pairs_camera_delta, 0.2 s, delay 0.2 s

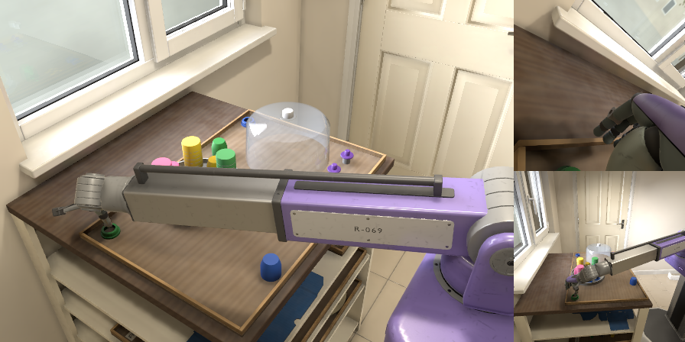R -372 104 1209, 3 68 73, -25 -71 66, 50, tips 15 15 122, 21 80 123, 4 80 123, -13 81 120, -28 82 106. Base. Camera 856, -3 -79 -61

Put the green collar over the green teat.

position x=+4 y=+13 z=-19 rotation rx=-7.3 ry=-1.5 rz=+1.4 grip=+1 thumb thumb_x=+0 thumb_y=+0 thumb_z=+0 index index_x=+0 index_y=+0 index_z=+0 middle middle_x=+0 middle_y=-1 middle_z=+0 little little_x=+0 little_y=+0 little_z=+0 | base forward=+0 left=+0 turn_left=+0.0
